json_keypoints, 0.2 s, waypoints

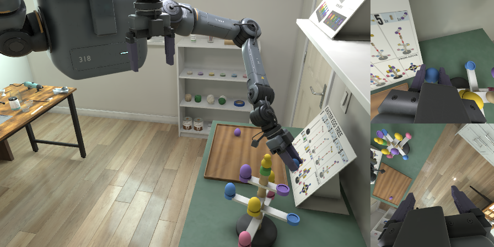R 316 55 601, 0 0 -100, 0 -100 0, 94. L 506 495 209, 67 23 -71, 32 -95 0, 34. Base. Camera 990 -249 816, -75 45 -48, 52 85 -1
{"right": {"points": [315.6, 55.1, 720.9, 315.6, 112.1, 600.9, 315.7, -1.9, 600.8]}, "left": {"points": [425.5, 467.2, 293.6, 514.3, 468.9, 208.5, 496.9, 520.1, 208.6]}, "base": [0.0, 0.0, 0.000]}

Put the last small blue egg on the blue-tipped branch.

{"left": {"points": [439.9, 484.0, 302.5, 527.0, 477.8, 217.6, 520.1, 518.1, 217.5]}, "base": [-0.1, -0.1, 0.000]}
